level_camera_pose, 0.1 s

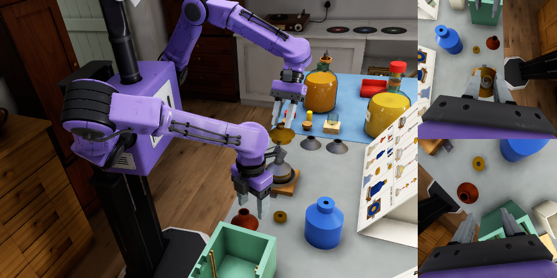R 46 619 601, 0 100 0, 65 0 -76, 57. L 162 529 847, -29 84 -45, -84 0 54, 30. Base. Camera 768, -6 55 83, 99 11 0
R511655400500600500565500424057 L541632462471584455416500554030 B500500500

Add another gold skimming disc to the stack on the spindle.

R512655400 L538634461471584455417500555000
